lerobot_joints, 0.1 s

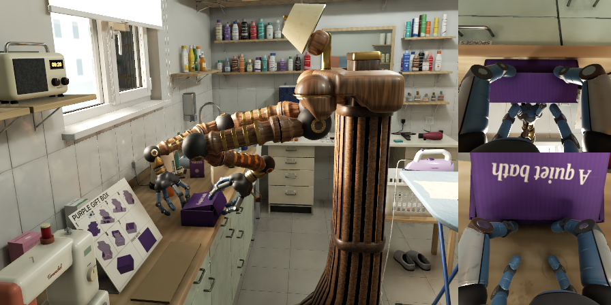R joints 10 79 -100 54 107 -91 -4, 716 -6 925, -42 6 -90, 62 74 -24, 99, tips 0 -59 179, 59 1 179, 0 60 179, -60 0 179. L joints 14 83 -127 138 20 -108 89, 505 9 968, 77 1 -64, -47 70 -55, 110, tips 0 66 179, 65 1 179, 0 -63 179, -63 0 179. Torso joints 400. Base. Camera 125 1763 1631, 18 -96 -23, -98 -18 -3
{"right_j1.pos": 10.1, "right_j2.pos": 79.3, "right_j3.pos": -99.6, "right_j4.pos": 54.1, "right_j5.pos": 106.6, "right_j6.pos": -91.4, "right_j7.pos": -4.3, "right_grip.pos": 51, "right_thumb_x.pos": 0.0, "right_thumb_y.pos": -58.9, "right_thumb_z.pos": 178.9, "right_index_x.pos": 58.6, "right_index_y.pos": 1.0, "right_index_z.pos": 178.6, "right_middle_x.pos": 0.1, "right_middle_y.pos": 60.0, "right_middle_z.pos": 179.4, "right_ring_x.pos": -60.1, "right_ring_y.pos": 0.2, "right_ring_z.pos": 179.3, "left_j1.pos": 13.8, "left_j2.pos": 83.2, "left_j3.pos": -126.9, "left_j4.pos": 138.4, "left_j5.pos": 20.3, "left_j6.pos": -107.8, "left_j7.pos": 88.5, "left_grip.pos": 56, "left_thumb_x.pos": 0.0, "left_thumb_y.pos": 65.8, "left_thumb_z.pos": 179.0, "left_index_x.pos": 65.1, "left_index_y.pos": 1.1, "left_index_z.pos": 178.8, "left_middle_x.pos": 0.3, "left_middle_y.pos": -63.4, "left_middle_z.pos": 178.7, "left_ring_x.pos": -63.4, "left_ring_y.pos": 0.3, "left_ring_z.pos": 178.8, "t1.pos": 399.5, "forward.pos": 0.0, "left.pos": 0.0, "turn_left.pos": 0.0}

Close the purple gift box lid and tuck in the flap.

{"right_j1.pos": 10.3, "right_j2.pos": 79.2, "right_j3.pos": -99.6, "right_j4.pos": 54.6, "right_j5.pos": 106.6, "right_j6.pos": -91.3, "right_j7.pos": -3.9, "right_grip.pos": 52, "right_thumb_x.pos": 0.0, "right_thumb_y.pos": -61.5, "right_thumb_z.pos": 179.0, "right_index_x.pos": 60.7, "right_index_y.pos": -0.7, "right_index_z.pos": 178.8, "right_middle_x.pos": 0.1, "right_middle_y.pos": 60.1, "right_middle_z.pos": 179.4, "right_ring_x.pos": -60.2, "right_ring_y.pos": 0.2, "right_ring_z.pos": 179.3, "left_j1.pos": 15.3, "left_j2.pos": 84.5, "left_j3.pos": -124.6, "left_j4.pos": 138.4, "left_j5.pos": 22.6, "left_j6.pos": -106.1, "left_j7.pos": 86.7, "left_grip.pos": 48, "left_thumb_x.pos": 0.0, "left_thumb_y.pos": 58.6, "left_thumb_z.pos": 178.0, "left_index_x.pos": 55.9, "left_index_y.pos": 0.0, "left_index_z.pos": 177.8, "left_middle_x.pos": 0.3, "left_middle_y.pos": -55.1, "left_middle_z.pos": 177.8, "left_ring_x.pos": -55.0, "left_ring_y.pos": 0.3, "left_ring_z.pos": 177.8, "t1.pos": 399.4, "forward.pos": 0.0, "left.pos": 0.0, "turn_left.pos": 0.0}
